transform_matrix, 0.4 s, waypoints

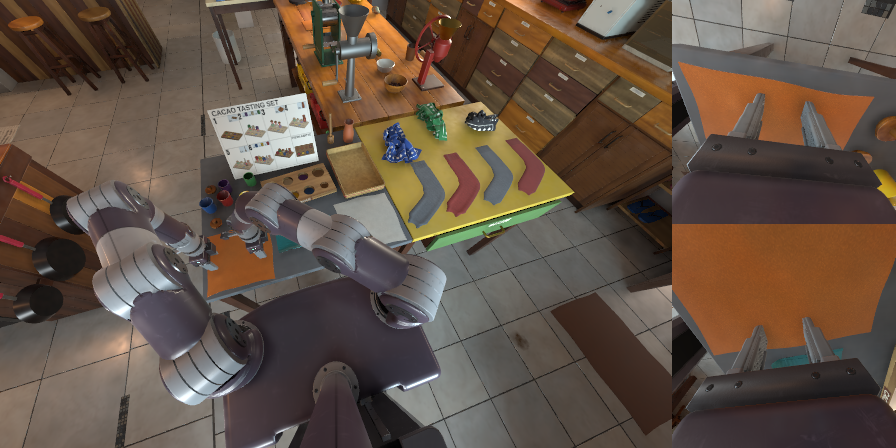R 426 160 22, 1 0 -100, 100 -2 1, 52. L 433 345 21, 0 0 -100, 100 -3 0, 52. Base. Camera 6 -17 845, 47 -15 -87, -30 -96 0
right matrix: 0.025 1.000 0.006 0.426 1.000 -0.025 0.004 0.160 0.004 0.006 -1.000 0.022; gripper: 0.052
left matrix: 0.033 0.999 0.005 0.433 0.999 -0.033 0.002 0.345 0.002 0.005 -1.000 0.021; gripper: 0.052
base: 0.000 0.000 0.000

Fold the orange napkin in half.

right matrix: 0.025 1.000 0.006 0.425 1.000 -0.025 0.004 0.160 0.004 0.006 -1.000 0.013
left matrix: 0.033 0.999 0.005 0.431 0.999 -0.033 0.002 0.345 0.002 0.005 -1.000 0.013
